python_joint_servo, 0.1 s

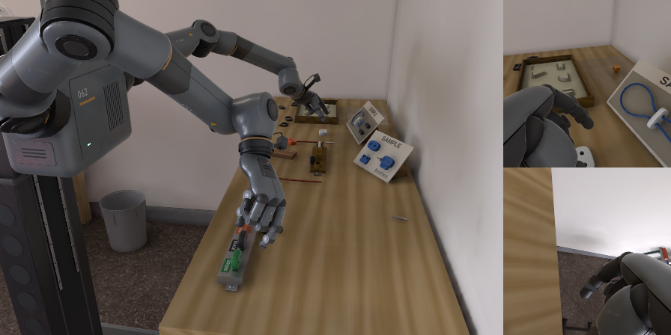R joints 120 52 -124 115 93 -85 112, 519 -199 153, -36 -23 -90, 68 -72 -9, 35, tips 17 11 124, 27 81 125, 6 44 75, -13 40 67. L joints 73 86 -116 48 -91 24 -75, 582 753 85, 58 5 -82, 8 -100 0, 39, tips 16 -8 123, 27 -84 125, 6 -44 75, -13 -40 66. Torso joints 612. Base. Camera 683 -889 592, -21 89 -40, 98 22 -2
right.servo_j([2.095, 0.899, -2.157, 2.013, 1.628, -1.479, 1.951])
right.gripper.move(0.035)
right.move_thumb(0.017, 0.011, 0.124)
right.move_index(0.027, 0.081, 0.125)
right.move_middle(0.006, 0.044, 0.075)
right.move_ring(-0.013, 0.040, 0.067)
left.servo_j([1.280, 1.504, -2.026, 0.842, -1.581, 0.412, -1.313])
left.gripper.move(0.039)
left.move_thumb(0.016, -0.008, 0.123)
left.move_index(0.027, -0.084, 0.125)
left.move_middle(0.006, -0.044, 0.075)
left.move_ring(-0.013, -0.040, 0.066)
torso.move(0.612)
base.move(0.000, 0.000, 0.000)

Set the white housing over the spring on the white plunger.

right.servo_j([2.094, 0.898, -2.156, 2.010, 1.630, -1.480, 1.950])
right.move_index(0.026, 0.081, 0.125)
right.move_middle(0.006, 0.044, 0.074)
right.move_ring(-0.013, 0.040, 0.066)
left.servo_j([1.149, 1.483, -2.005, 0.783, -1.493, 0.288, -1.232])
